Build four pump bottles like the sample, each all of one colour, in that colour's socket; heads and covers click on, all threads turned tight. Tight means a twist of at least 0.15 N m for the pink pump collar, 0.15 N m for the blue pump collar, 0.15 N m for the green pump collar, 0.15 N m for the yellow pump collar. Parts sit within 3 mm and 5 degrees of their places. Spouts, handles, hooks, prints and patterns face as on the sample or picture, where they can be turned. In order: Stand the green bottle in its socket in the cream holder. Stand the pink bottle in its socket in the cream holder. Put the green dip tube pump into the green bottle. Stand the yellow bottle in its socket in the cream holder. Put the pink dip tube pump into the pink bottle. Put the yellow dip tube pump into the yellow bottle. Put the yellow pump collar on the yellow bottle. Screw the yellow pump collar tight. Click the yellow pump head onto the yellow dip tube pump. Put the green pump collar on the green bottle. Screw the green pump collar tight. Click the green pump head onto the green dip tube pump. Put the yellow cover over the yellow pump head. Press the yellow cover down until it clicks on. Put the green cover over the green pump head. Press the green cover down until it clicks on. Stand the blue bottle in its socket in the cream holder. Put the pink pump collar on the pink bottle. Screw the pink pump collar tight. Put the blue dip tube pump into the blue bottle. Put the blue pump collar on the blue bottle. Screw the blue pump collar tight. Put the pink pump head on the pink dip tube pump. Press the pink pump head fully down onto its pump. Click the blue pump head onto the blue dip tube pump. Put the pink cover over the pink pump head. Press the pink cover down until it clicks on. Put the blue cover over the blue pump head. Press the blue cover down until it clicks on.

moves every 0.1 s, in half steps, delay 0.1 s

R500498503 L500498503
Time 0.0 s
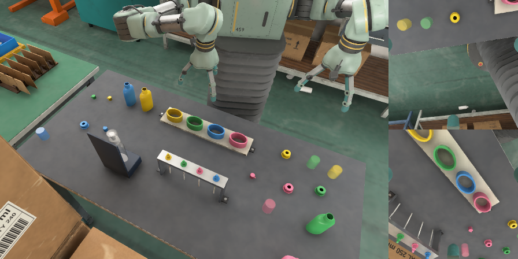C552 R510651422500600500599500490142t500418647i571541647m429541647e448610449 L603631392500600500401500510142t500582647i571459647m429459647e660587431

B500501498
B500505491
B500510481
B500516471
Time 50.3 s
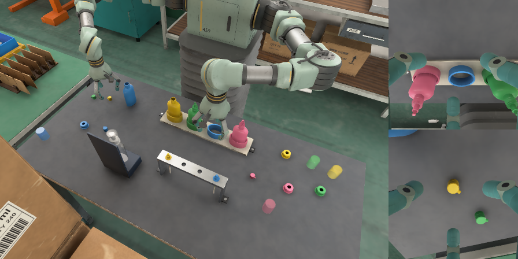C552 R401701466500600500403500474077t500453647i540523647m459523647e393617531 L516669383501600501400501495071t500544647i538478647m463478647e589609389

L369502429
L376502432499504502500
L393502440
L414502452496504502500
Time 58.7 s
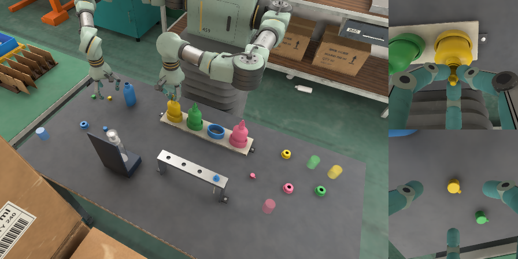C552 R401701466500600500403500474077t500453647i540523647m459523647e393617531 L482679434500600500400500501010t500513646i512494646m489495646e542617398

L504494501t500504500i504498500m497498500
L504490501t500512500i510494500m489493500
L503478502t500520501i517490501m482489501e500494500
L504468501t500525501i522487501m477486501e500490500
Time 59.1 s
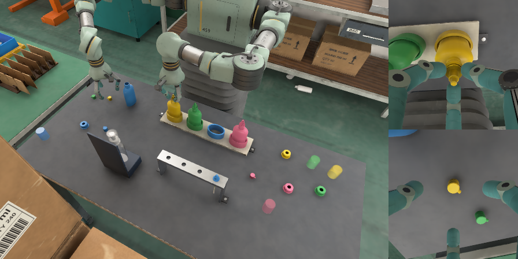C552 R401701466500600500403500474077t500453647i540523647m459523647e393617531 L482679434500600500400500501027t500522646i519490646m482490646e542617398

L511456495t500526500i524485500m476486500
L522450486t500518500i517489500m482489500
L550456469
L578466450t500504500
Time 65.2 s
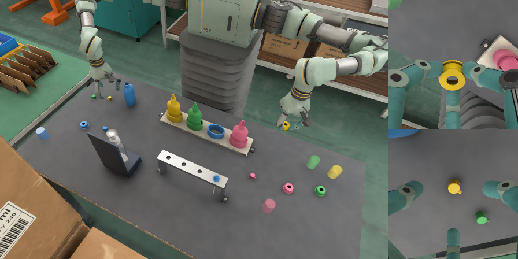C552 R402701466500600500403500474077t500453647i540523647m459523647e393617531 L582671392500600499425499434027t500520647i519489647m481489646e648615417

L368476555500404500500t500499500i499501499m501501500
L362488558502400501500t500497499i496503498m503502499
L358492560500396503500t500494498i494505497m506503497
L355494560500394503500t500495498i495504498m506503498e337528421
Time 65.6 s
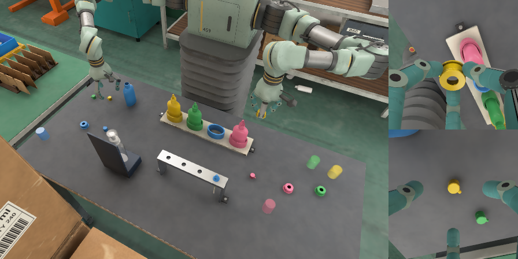C552 R402701466500600500403500474077t500453647i540523647m459523647e393617531 L560666401501600500471500404027t500521647i519489646m481489646e630611402

L354494562499394502500m504502498e323530433
L354494562500394500500t500496499
L354494562500396500500t500497499i496503499m503502499
L354492562500400503500
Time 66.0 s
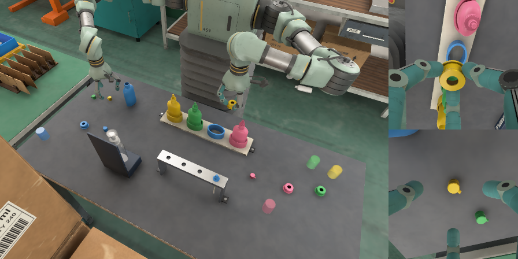C552 R401701466500600500403500474077t500453647i540523647m459523647e393617531 L535665412501600500533499406026t500520647i519489646m481489646e600616390

L354492562500404503500i497502499
L357494561500410503500t500498499m502501499
L360494559499418502500i498501499
L367494557500426500500m501501500
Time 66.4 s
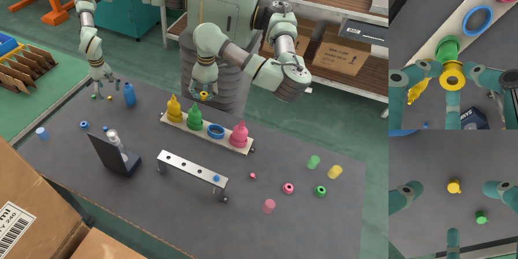C552 R401701466500600500403500474077t500453647i540523647m459523647e393617532 L509664422500600500579500439027t500520647i519489647m481489646e568620389

L385494550500440500500
L406494541499454502500m502501499
L434496529499470502500i498502499
L457496518500480503500
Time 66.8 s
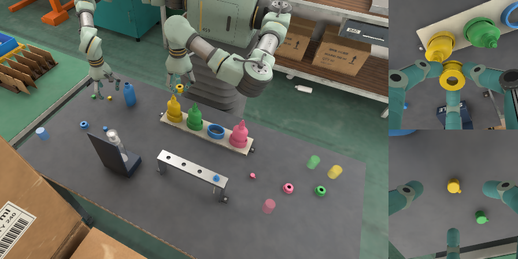C552 R401701466500600500403500474077t500453647i540523647m459523647e393617532 L487663431501600500596499474027t500520647i519488647m480489647e545621396

L479496512i497503498m503502499
Lt500497499i496503498m504502499
L500498503499500502500t500496499i495503498
Lt500495498m505503498
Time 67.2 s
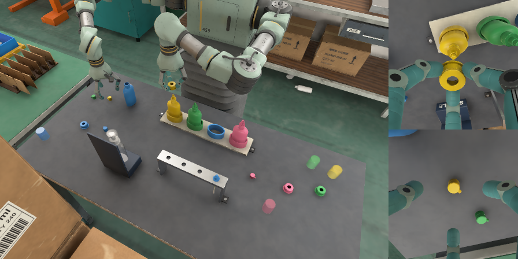C552 R401701466500600500403500474077t500453647i540523647m459523647e393617531 L481663434500600501598500482027t500520647i519489646m481489646e539622399

Lt500496498m504502498
Lt500497499i497503499m503502499
Lt500498499i497502499
Lt500497499i495503498m504503498
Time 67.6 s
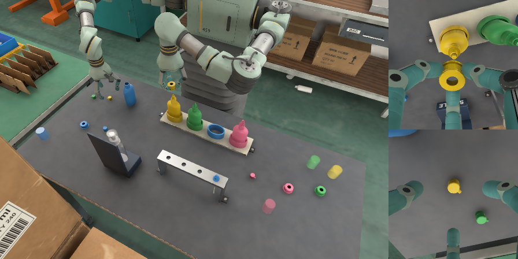C552 R401701466500600500403500474077t500453647i540523647m459523647e393617532 L481663434500600500598500482027t500520646i519489646m481489646e539622399

L506498499i496503498m504502498
hold
hold
Lt500496499i495503498
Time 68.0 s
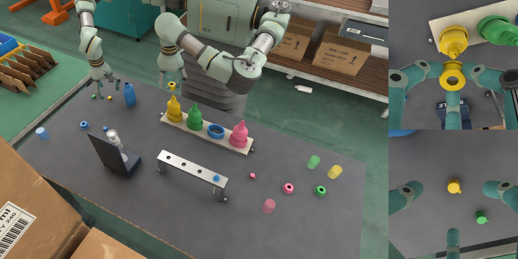C552 R401701466500600500403500474077t500453647i540523647m459523647e393617532 L481663434500600500598500482026t500520646i519489646m481489646e539622399

Lt500495498m505503498
Li494503498
L503500502t500496499i496503499m504502499
L503510502t500497499i496503498
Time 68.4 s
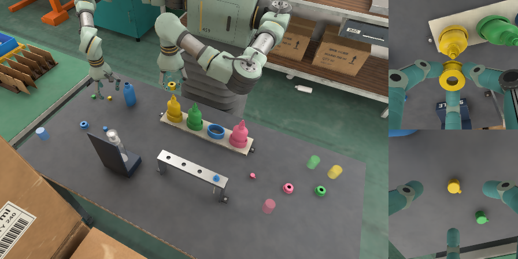C552 R401701466500600500403500474077t500453647i540523647m459523647e393617532 L481663434500600500598500482026t500520646i518489646m481489646e540622399

L504526501i496503498m503502499
L506548502t500498499i497502499m502502499
L506564502i498502499m502501499
L506570502t500498499m501501499
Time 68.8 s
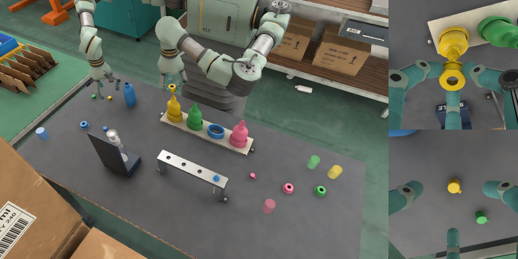C552 R401701466500600500403500474077t500453647i540523647m459523647e393617532 L481667434500600500598500482027t500520647i518489646m481489646e540625399

L504562501i498501499
L503550502i498502499m502501499
L503532502500510500500t500496499i495503498m505502499
L503518502500536500500t500495498i493505497m507504498
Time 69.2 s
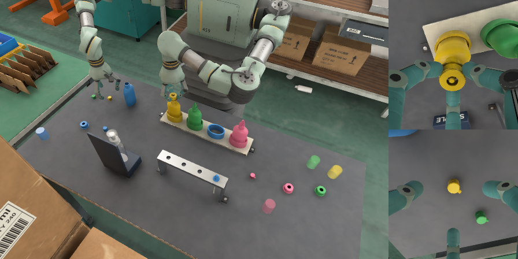C552 R401701466500600500403500474077t500453647i540523647m459523647e393617532 L482679434500600500598500482027t500520647i519488646m480489646e541633399

L503504500500572500500
L503502500500608500500i496504498m505502498e501474496
L504502498500632500500t500497499i497503499m504501499
L502502497500646500500
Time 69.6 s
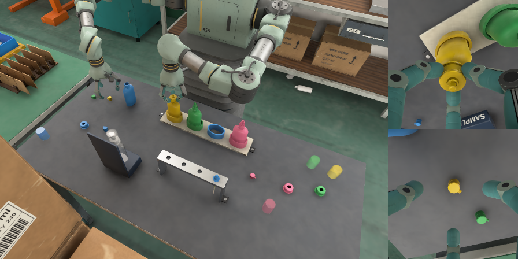C552 R401701466500600500403500474077t500453647i540523647m459523647e393617532 L482681434500600500581500441026t500520646i518489646m481489646e542630398

L501502498500650500500t500496499m505502499
L501502498500652500500i496504498m505502498
L501502498500652500500t500497499
L502502501501652498500i497503499m503501499
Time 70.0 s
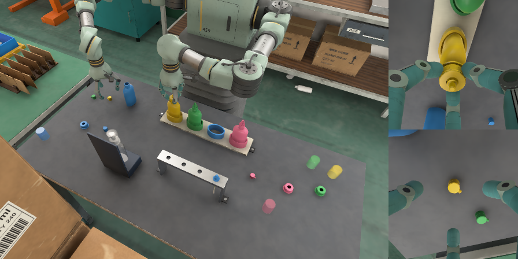C552 R401701466500600500403500474077t500453647i540523647m459523647e393617531 L481681433500600500517500401026t500520646i518489646m481489646e542624398

L502502501501650498500t500498499i498503499
L502502501500650500500t500497499i497503499m504501499
L502500501500650500500i496504498m505502498e495470504
L502500501500652500500t500495499i494505498m506503498
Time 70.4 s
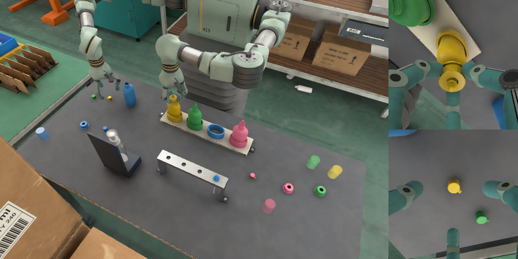C552 R401701466500600500403500474077t500453647i540523647m459523647e393617531 L481681433500600500434500425026t500520646i518489646m481489646e541615398

L502500501500652500500
L500502503502652501500i495504498
L502502504500652500500t500497499i497504499m504502499
L502502504500652500500t500498499i498503499m503501499
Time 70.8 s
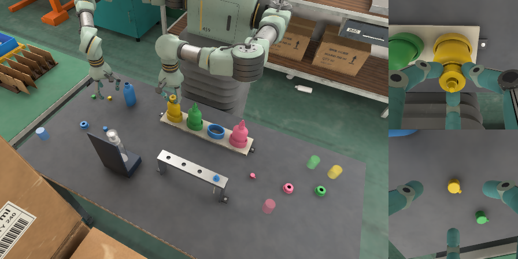C552 R401701466500600500403500474077t500453647i540523647m459523647e393616531 L481681434500600500400500505026t500519647i518489646m481489646e541610399

L505502504500652500500m503500499
L503500502500652500500t500499499i499502499m502500499
L505500504500652500500m502500500
L505500504500652500500i498503499m503501499
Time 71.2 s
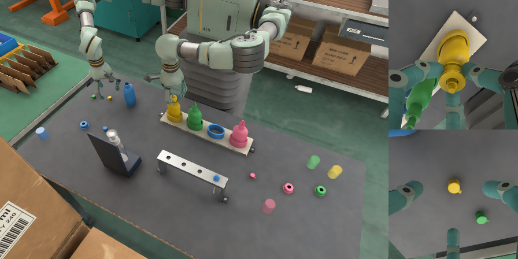C552 R401701466500600500403500474077t500453647i540523647m459523647e393616531 L481681434500600500441500581027t500520646i518488646m481488646e540604400

L506500502501650498500t500495498i495505498m507503498
L504500501501650498500t500492497i491507496m511506496
L504500501500650500500i490507496m511506496e495488506
L504500501500652500500m510505496
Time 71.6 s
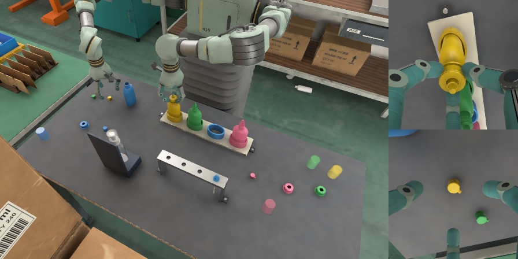C552 R401701466500600500403500474077t500453647i540523647m459523647e393616531 L481682434500600500526500596026t500519646i518489646m481489646e539599401

L506500502500644500500t500493498i492505497m509503497
L504500501500624500500t500494498i494504497m507503497
L504500501500594500500t500496498i495503498m505502498
L504500501500556500500t500497499i497503499m504501499
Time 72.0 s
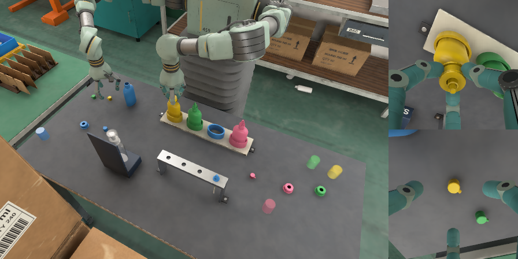C552 R401701466500600500403500474077t500453647i540523647m459523647e393617531 L482682434500600500590500544025t500519646i518489646m481489646e539596402

Lt500498499i498502499m503501499
hold
hold
L502498501500476500500
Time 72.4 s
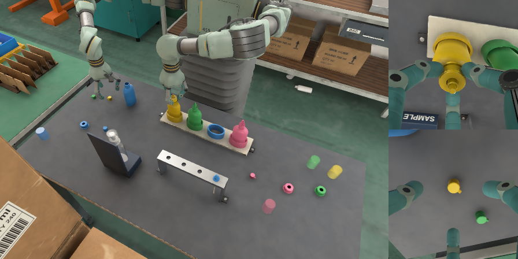C552 R401701466500600500403500474077t500453647i540523647m459523647e393617531 L482682434500600500598500521026t500520646i518489646m481488646e539595403

L502498501500448500500t500499500i499501500m501501500
L502496501500410500500t500501500i500499500m499500500
L502496501500380500500t500502500i501498500m498499500
L501496498500360500500t500503500i502498500m497499500
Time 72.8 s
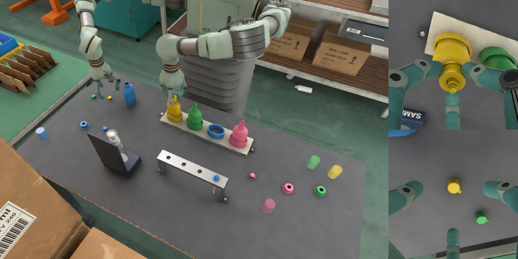C552 R401701466500600500403500474077t500453647i540523647m459523647e393617531 L482682434500600500590500544028t500521647i519489646m481488646e539596402

L501496498500352500500t500504500i503498500m496498500
L503494500500350500500t500506500i504498500m496498500
L503496502499350502500m497499500
L503496502499350502500e504530491
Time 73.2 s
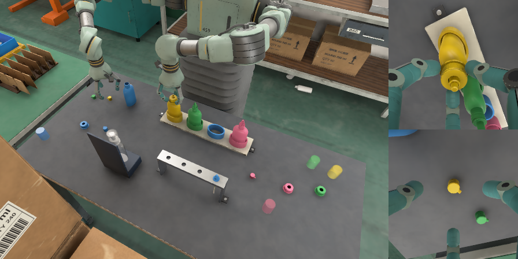C552 R401701466500600500403500474077t500453647i540523647m459523647e393617531 L481681434501600500514500599038t500527647i523486647m476486646e540600401

L503498502499350502500
L503498502500350500500
L504498501500350500500
L502498501500350500500
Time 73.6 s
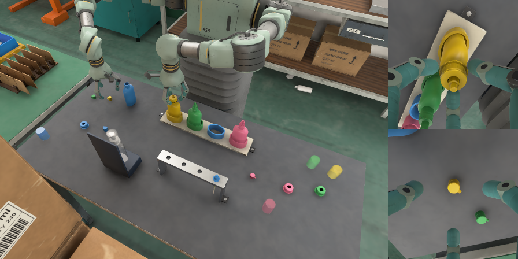C552 R401701466500600500403500474077t500453647i540523647m459523647e393617532 L481681434500600500440500580041t500528647i524486647m475486646e540604400

L502498501500350500500
L502498501500350500500
L504498501499350502500
L504498501500350500500
